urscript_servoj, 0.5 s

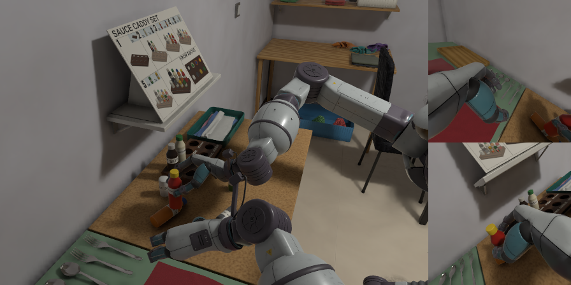R joints 143 19 -106 107 -146 76 -10, 858 140 142, 62 59 -52, 69 -72 0, 35, tips 21 31 153, 30 85 154, 6 87 154. L joints 115 77 -63 126 51 -72 118, 754 345 180, 55 -45 -70, -64 -77 0, 61, tips 21 -17 154, 30 -98 155, 6 -98 154. Torso joints 257. Base. Camera 488 792 768, 30 -79 -53, -94 -35 0
servoj([2.5006, 0.3378, -1.8563, 1.8625, -2.5514, 1.3346, -0.1762]) # right
rq_move(180) # right
set_thumb([0.021, 0.031, 0.153]) # right
set_index([0.030, 0.085, 0.154]) # right
set_middle([0.006, 0.087, 0.154]) # right
servoj([2.0093, 1.3394, -1.0966, 2.2047, 0.8818, -1.2622, 2.0527]) # left
rq_move(125) # left
set_thumb([0.021, -0.017, 0.154]) # left
set_index([0.030, -0.098, 0.155]) # left
set_middle([0.006, -0.098, 0.154]) # left
set_torso([0.257])
set_base([0.000, 0.000, 0.0000])

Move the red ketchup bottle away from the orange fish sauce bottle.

servoj([2.4713, 0.2353, -1.8407, 1.6698, -2.5206, 1.3360, -0.2057]) # right
rq_move(212) # right
set_thumb([0.023, 0.050, 0.148]) # right
set_index([0.030, 0.072, 0.151]) # right
set_middle([0.006, 0.080, 0.152]) # right
servoj([2.0094, 1.3399, -1.0965, 2.2046, 0.8825, -1.2612, 2.0523]) # left
